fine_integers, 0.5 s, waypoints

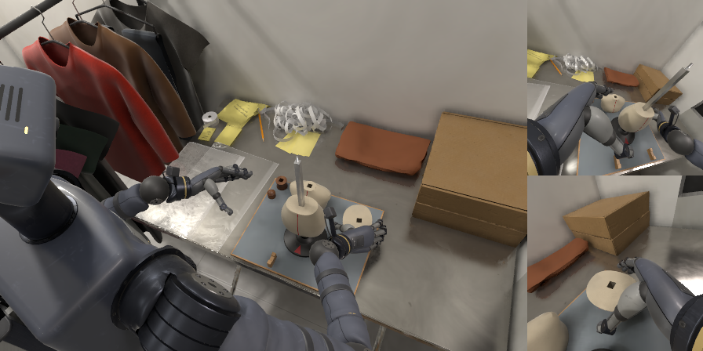R 593 -222 64, 64 42 -64, 55 -84 0, 96, tips 15 -19 118, 21 113 120, 4 114 121, -13 115 117, -28 112 97. L 412 43 250, 24 -83 -50, -96 -28 0, 96, tips 15 20 119, 21 -112 121, 4 -114 121, -13 -114 117, -28 -112 97. Base. Camera 44 -444 1005, 45 47 -76, 59 -79 -14
59340,-22171,6415,-25381,-7552,-11822,9600,1482,-1911,11845,2094,11320,11989,392,11405,12108,-1255,11453,11741,-2801,11190,9680,41175,4315,24957,18380,-13839,10650,9600,1510,1967,11860,2052,-11220,12142,357,-11437,12067,-1276,-11421,11729,-2798,-11167,9709,0,0,0

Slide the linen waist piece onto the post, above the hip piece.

59717,-21985,6078,-25398,-7540,-11839,9600,1482,-1712,12045,2094,10920,12289,392,11005,12408,-1256,10953,12041,-2801,10791,9980,41131,4287,24971,18374,-13843,10655,9600,1492,1975,11857,2070,-11625,11888,363,-11439,12062,-1268,-11399,11761,-2793,-11172,9722,-7,0,1
